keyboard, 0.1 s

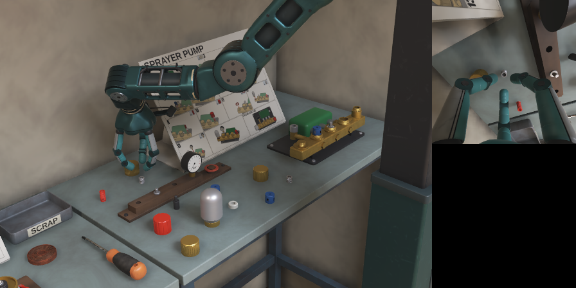R -208 650 1254, 0 100 0, -14 0 -99, 27, tips 0 -22 153, 19 11 153, -19 11 153. Base. Camera 707, -1 44 90, 100 3 0

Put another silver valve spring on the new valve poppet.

> x1
